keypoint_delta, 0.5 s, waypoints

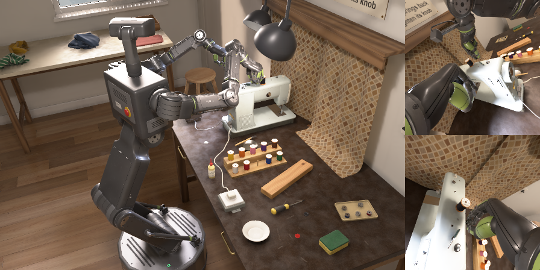R 215 892 1749, 1 100 1, 100 -1 -9, 6, tips 14 36 124, 24 60 126, 6 55 124, -10 43 56, -22 42 51. L 69 874 1887, 25 95 -19, -80 31 51, 0, tips 21 -44 81, 18 -46 124, 6 -43 74, -10 -40 66, -22 -38 60. Base. Camera 1214, -4 57 82, 100 6 0

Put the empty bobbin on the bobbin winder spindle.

R476495501504500500492500496t506519493i497484493m501500501r500500500l500500500 L500500499502500500502500500t501499501i500499500m500499500r500500500l500500500 B500500500
